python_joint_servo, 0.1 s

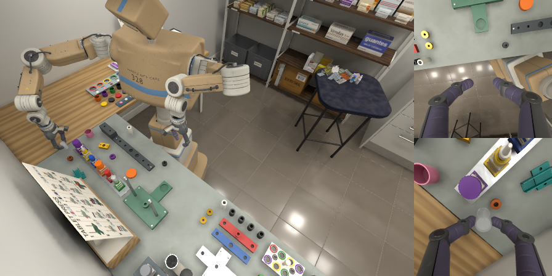R joints 91 48 -117 79 -64 5 97, 415 -424 111, 0 0 -100, 91 42 0, 21, tips 0 -19 146, 0 19 146. L joints 128 36 -113 134 -70 22 -110, 290 239 303, 0 0 -100, -43 -90 0, 32, tips 0 25 146, 0 -24 146. Torso joints 618. Base. Camera 795 511 1081, -58 -17 -80, -33 94 4
right.servo_j([1.594, 0.835, -2.049, 1.371, -1.113, 0.095, 1.699])
right.gripper.move(0.021)
right.move_thumb(0.000, -0.019, 0.146)
right.move_index(0.000, 0.019, 0.146)
left.servo_j([2.237, 0.636, -1.964, 2.336, -1.222, 0.389, -1.926])
left.gripper.move(0.032)
left.move_thumb(0.000, 0.025, 0.146)
left.move_index(0.000, -0.024, 0.146)
torso.move(0.618)
base.move(0.000, 0.000, 0.000)

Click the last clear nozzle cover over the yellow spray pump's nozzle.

right.servo_j([1.691, 0.789, -2.033, 1.547, -1.194, 0.089, 1.898])
right.gripper.move(0.007)
right.move_thumb(0.000, -0.010, 0.143)
right.move_index(0.000, 0.005, 0.142)
left.servo_j([2.239, 0.637, -1.963, 2.335, -1.223, 0.392, -1.927])
left.move_thumb(0.000, 0.024, 0.145)
left.move_index(0.000, -0.023, 0.146)
torso.move(0.617)
